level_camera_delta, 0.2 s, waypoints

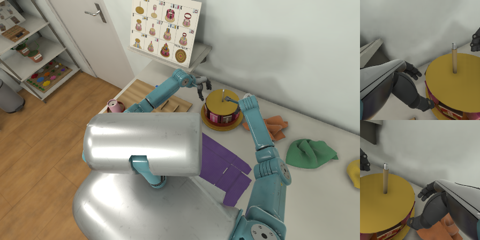R 205 861 632, -24 95 18, 64 1 77, 61, tips 15 9 124, 21 85 125, 4 85 125. L 39 861 745, 26 95 -16, -49 -1 -87, 71, tips 15 -4 124, 21 -90 126, 4 -90 125. Base. Camera 990, -10 83 56, 99 12 0

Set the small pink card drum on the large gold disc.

R518469477500495502502t500499500i500500500m500500500 L467485488501496504505t500503500i500498500m500498500 B500500500
